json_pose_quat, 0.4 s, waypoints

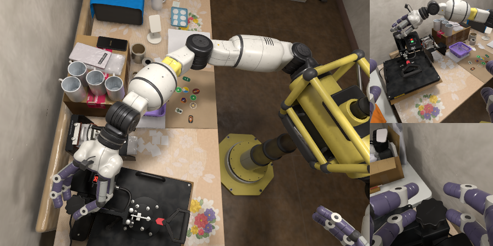R 1158 -143 388, 74 51 -44, 57 -82 0, 45, tips 29 -35 234, 29 35 235, -29 42 236, -29 -43 236. L 596 275 602, 44 -77 -46, -88 -47 -6, 202, tips 29 117 235, 29 -117 234, -29 -117 234, -29 117 234. Camera 954 -25 1245, -29 -25 -92, -89 43 16
{"right": {"position": [1.158, -0.143, 0.388], "rotation": [0.157, -0.808, -0.255, -0.507], "gripper": 0.045, "thumb": [0.029, -0.035, 0.234], "index": [0.029, 0.035, 0.235], "middle": [-0.029, 0.042, 0.236], "ring": [-0.029, -0.043, 0.236]}, "left": {"position": [0.596, 0.275, 0.602], "rotation": [0.244, 0.727, -0.451, 0.457], "gripper": 0.202, "thumb": [0.029, 0.117, 0.235], "index": [0.029, -0.117, 0.234], "middle": [-0.029, -0.117, 0.234], "ring": [-0.029, 0.117, 0.234]}}

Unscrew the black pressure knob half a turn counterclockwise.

{"right": {"position": [1.159, -0.143, 0.387], "rotation": [0.182, -0.794, -0.287, -0.504], "thumb": [0.029, -0.036, 0.234], "index": [0.029, 0.036, 0.234], "middle": [-0.029, 0.013, 0.228], "ring": [-0.029, -0.009, 0.225]}, "left": {"rotation": [0.245, 0.727, -0.451, 0.457]}}
